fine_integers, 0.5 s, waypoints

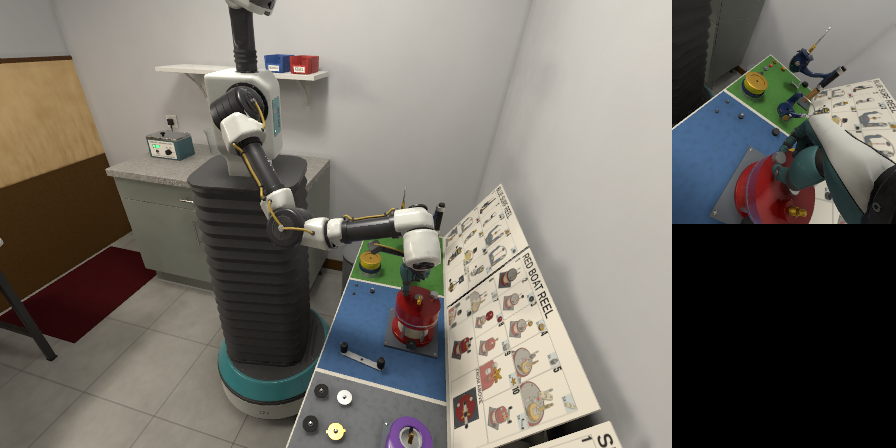R 484 -351 136, 0 0 -100, 19 98 0, 9, tips 15 30 124, 15 64 126, 7 43 74, -10 40 66, -21 39 59. Base. Camera 334 -1015 712, -6 86 -51, 100 8 2
48375,-35092,13638,-3007,-31250,-38,854,1470,2993,12422,1533,6370,12577,656,4324,7382,-981,4030,6587,-2102,3940,5908,0,0,0

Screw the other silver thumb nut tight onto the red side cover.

48229,-35150,13613,-14760,-27699,109,0,1641,4545,11928,1750,4645,11962,656,4328,7086,-981,4030,6287,-2005,3941,5577,0,-1,0
